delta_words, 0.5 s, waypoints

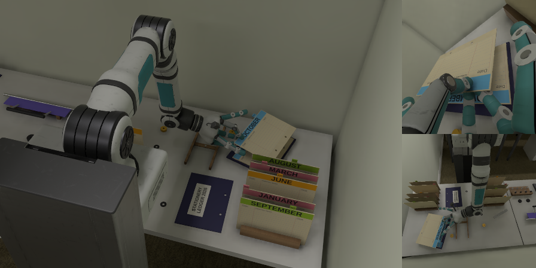R 161 1051 1077, 94 32 -9, -31 94 11, 0, tips 0 -4 144, 89 -29 145, 5 7 148, -5 7 148, -98 -32 141. Base. Camera 1135, 2 69 72, 100 -2 0

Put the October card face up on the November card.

R right 2 down 39 near 1 tipaway 2 tipleft 5 open 32t500526478i500500500m480474475r519473475l499500499 B500500500
